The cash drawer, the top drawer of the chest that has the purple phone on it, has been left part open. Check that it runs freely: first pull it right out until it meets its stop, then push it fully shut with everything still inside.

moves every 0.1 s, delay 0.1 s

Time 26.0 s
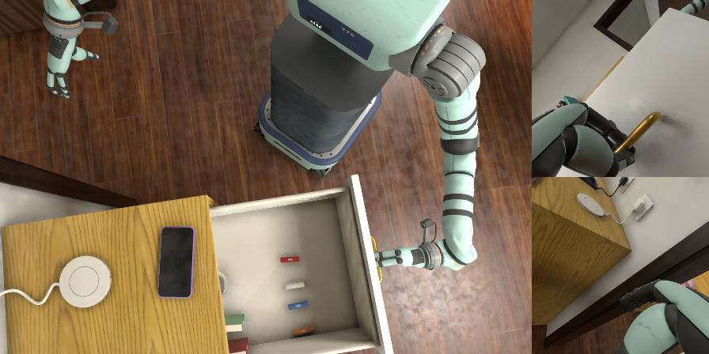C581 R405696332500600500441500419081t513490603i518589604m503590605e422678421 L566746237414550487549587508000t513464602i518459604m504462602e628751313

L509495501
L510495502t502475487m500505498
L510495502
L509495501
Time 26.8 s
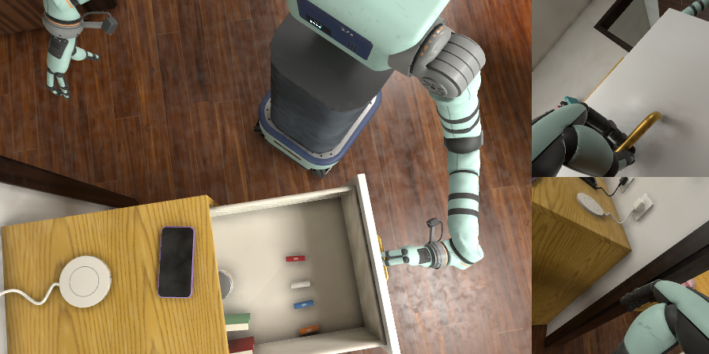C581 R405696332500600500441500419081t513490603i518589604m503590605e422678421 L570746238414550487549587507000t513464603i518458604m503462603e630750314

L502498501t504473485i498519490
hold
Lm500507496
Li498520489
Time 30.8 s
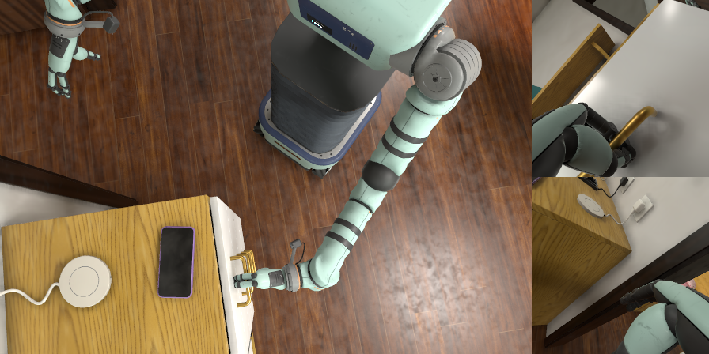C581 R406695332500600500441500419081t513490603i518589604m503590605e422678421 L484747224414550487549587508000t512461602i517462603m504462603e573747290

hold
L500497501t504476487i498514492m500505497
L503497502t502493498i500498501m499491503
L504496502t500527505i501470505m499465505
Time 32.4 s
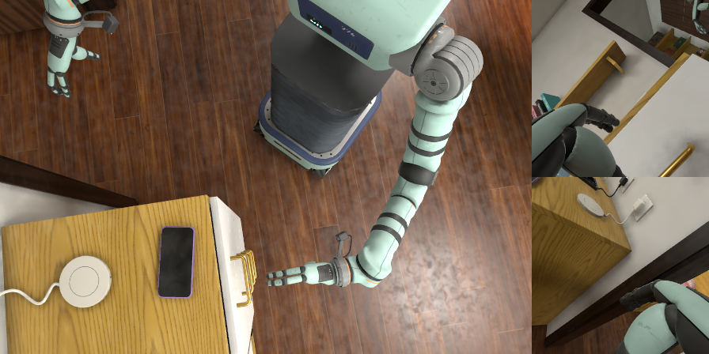C581 R405696333500600500441500419081t513490603i518589604m503590605e422678421 L514730229415550487550586508081t512511603i518410604m503409605e602750292

L524485504
L517489503
L511493502
L505496501
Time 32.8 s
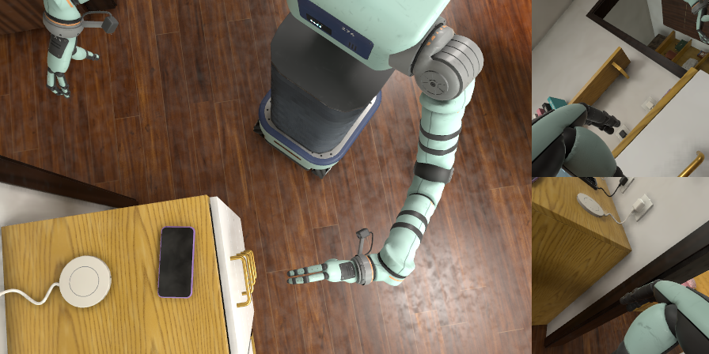C581 R405696333500600500441500419081t513490603i518589604m503590605e422678421 L522725230414550487550587508081t512511603i518411604m503410605e608749292

hold
hold
hold
hold
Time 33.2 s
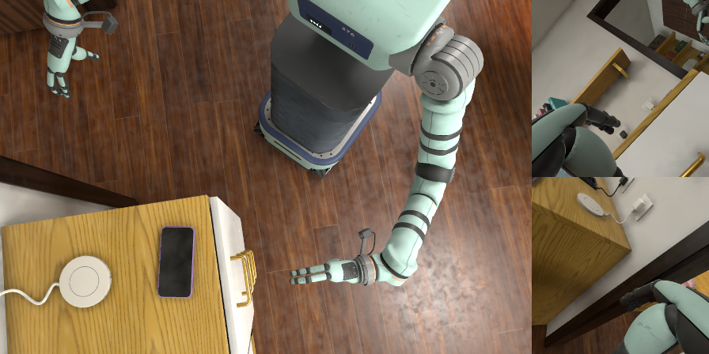C581 R405696333500600500441500419081t513490603i518589604m503590605e422678421 L522725230414550487549587508081t512511603i518411604m503410605e609749292

hold
L500498501
hold
L501498501
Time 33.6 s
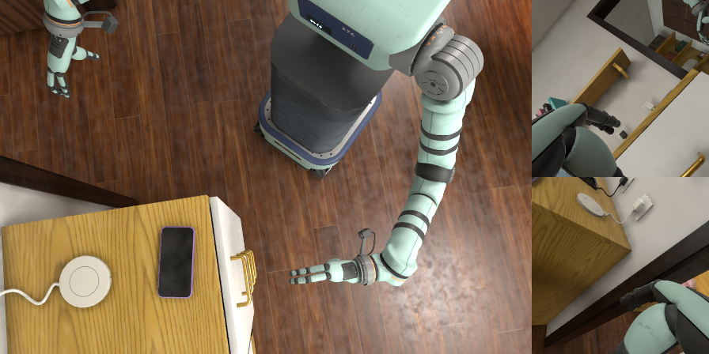C581 R405696333500600500441500419081t513490603i518589604m503590605e422678421 L522725231414550487549587508081t512511603i518411604m503410605e609749292

hold
hold
hold
hold
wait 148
done
